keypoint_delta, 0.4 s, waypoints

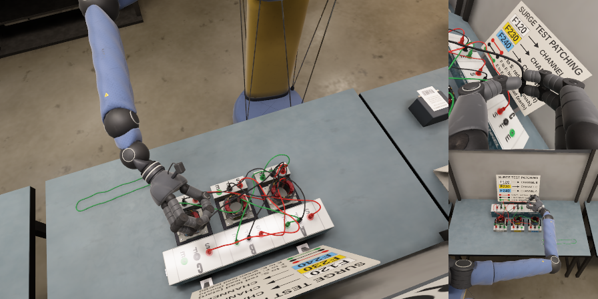R -81 714 160, 73 23 -65, -42 -60 -69, 2, tips 0 -14 159, 15 9 160, -15 12 160. Base. Camera 992, -4 89 46, 100 5 0

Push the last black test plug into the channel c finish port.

R466609454487461473480481480t500510495i500493496m500492496 B500500500
